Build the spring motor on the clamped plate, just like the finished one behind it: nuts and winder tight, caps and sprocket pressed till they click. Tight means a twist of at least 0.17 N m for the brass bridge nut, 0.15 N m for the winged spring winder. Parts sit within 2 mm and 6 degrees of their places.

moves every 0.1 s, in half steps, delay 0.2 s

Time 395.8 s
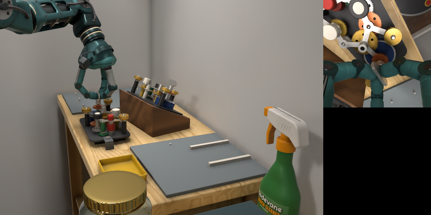C519 R463572486501600502423499564003t500492635i511506637m493504636e417508439

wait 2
R501500498t500502498i490494494m506496495
Rt500489508i503502505m493504506
Rt500472515i519511512m477513513
Rt500466515i526515514m470517515
Ri530518513m474515511
Ri533519512m486508504
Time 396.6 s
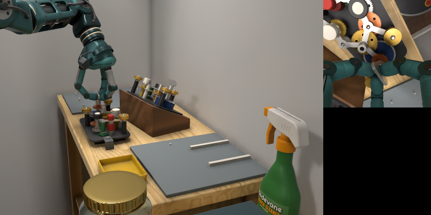C519 R463572486501600502424500564014t500482642i512507639m488507641e417508439

Ri536521510
Ri539523509
Ri542524507
Ri501501499
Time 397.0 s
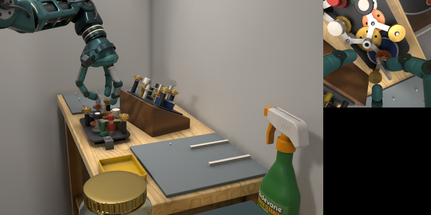C519 R464571487502600502424500564056t500458652i520511645m463521652e417508440

Ri486492498
Ri482489499
hold
hold
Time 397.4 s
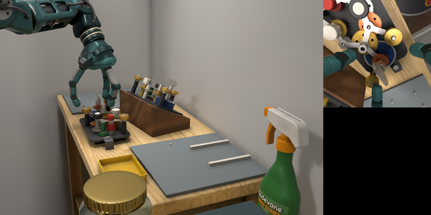C519 R463572486501600502424499565078t500457651i549528652m463522651e417508439

hold
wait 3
R502500501500498500500
R503500502500494500500
R503500502500492500500
